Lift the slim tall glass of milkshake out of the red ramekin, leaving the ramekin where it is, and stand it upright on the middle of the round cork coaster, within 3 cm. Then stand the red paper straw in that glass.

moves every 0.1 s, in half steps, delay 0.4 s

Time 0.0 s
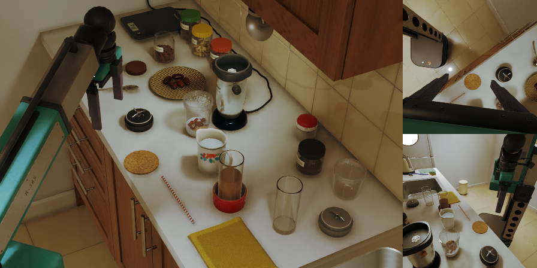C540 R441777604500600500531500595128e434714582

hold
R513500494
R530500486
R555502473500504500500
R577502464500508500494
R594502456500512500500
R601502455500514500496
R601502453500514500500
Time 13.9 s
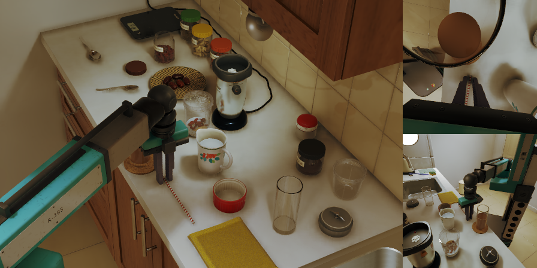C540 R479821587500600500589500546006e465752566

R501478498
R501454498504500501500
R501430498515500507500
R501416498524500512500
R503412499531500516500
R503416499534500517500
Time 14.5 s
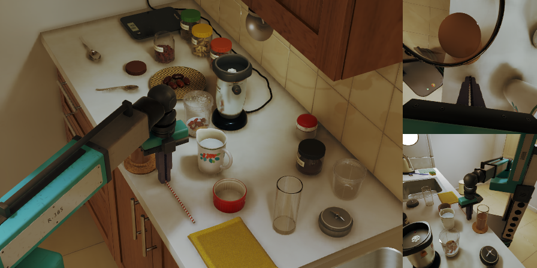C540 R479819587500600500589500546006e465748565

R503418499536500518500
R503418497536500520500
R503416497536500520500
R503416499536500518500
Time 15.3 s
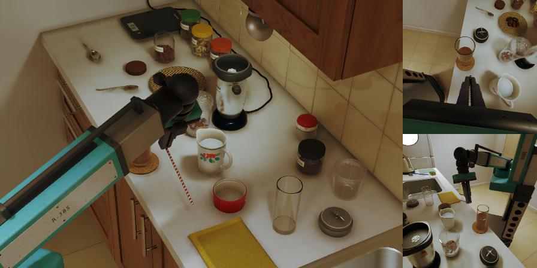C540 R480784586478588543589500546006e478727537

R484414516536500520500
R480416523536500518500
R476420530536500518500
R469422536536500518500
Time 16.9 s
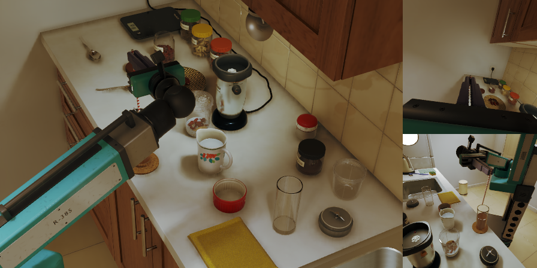C540 R459733609455514588589500545006e473730531

R502538501
R500562500
R500580500
R500592500
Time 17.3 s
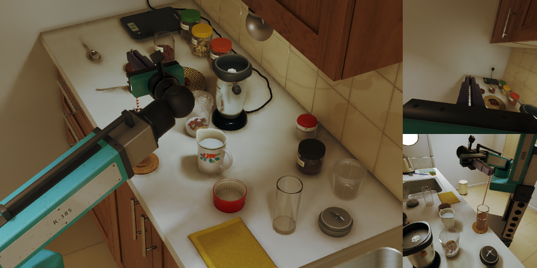C540 R459735609455514588589500545006e473731531

R500598500
R500596500
R501584498
R501564498
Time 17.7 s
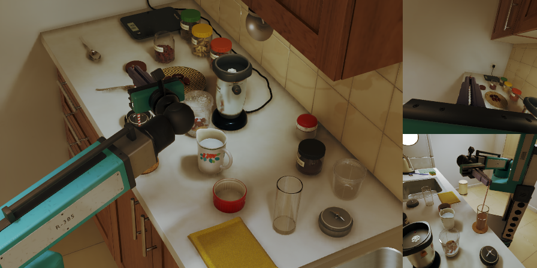C540 R459750609455513589589500545006e472744530

R500544500
R500522500
R500506500
hold
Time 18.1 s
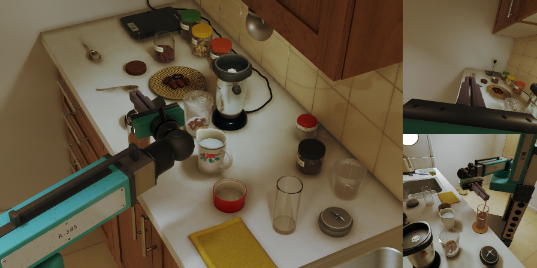C540 R459768609455513589589500545006e472758530

hold
R500500500500500500524
hold
hold
hold
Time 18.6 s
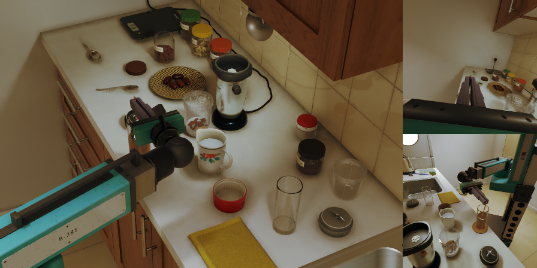C540 R459771609455514589589500545006e472761530

hold
hold
R505496491
R514488475
R523478453
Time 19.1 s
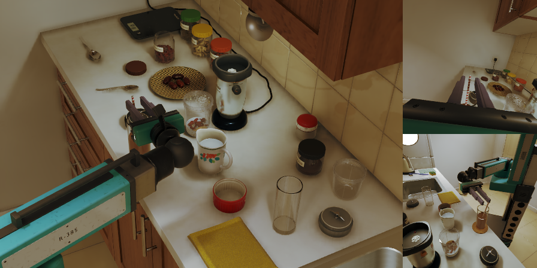C540 R459771609456514589589500545030e472761530

R534470433
R534470433
R525476447
R514484469
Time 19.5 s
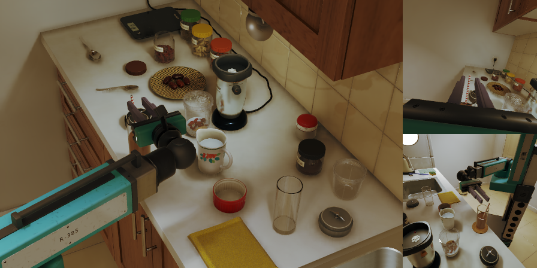C540 R462768604456514589589500545030e474759526

R507492485
hold
hold
hold
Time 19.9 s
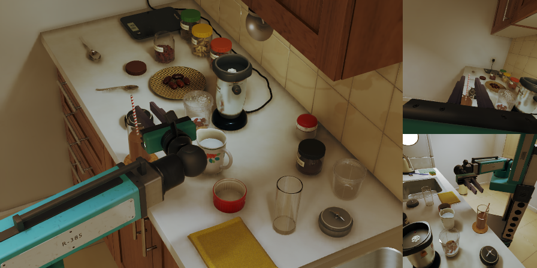C540 R467763593456514589589500545030e478754516

hold
hold
hold
hold
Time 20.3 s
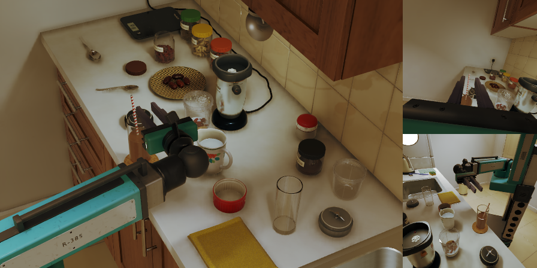C540 R468763593456514589589500545030e478754516

hold
hold
hold
hold
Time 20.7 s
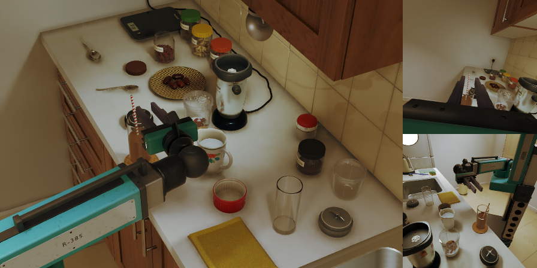C540 R468763593455514589589500545030e478754516

hold
hold
hold
hold
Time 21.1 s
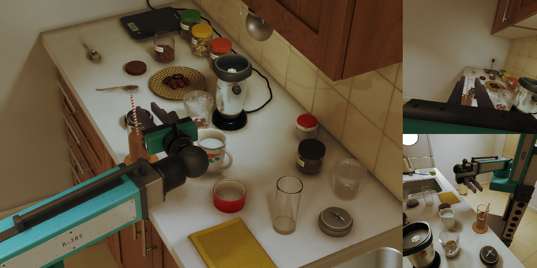C540 R468763593455514589589500545030e478754516

done
